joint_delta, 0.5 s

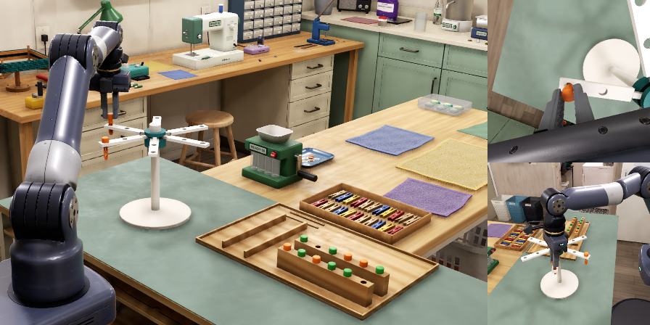R joints -39 51 37 0 88 -1, 540 393 273, 6 6 -100, 65 -76 -1, 17. Torso joints 581. Base. Camera -689 -1161 869, 71 61 -35, 66 -75 4

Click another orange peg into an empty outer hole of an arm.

R500506546500448499491 B500500500
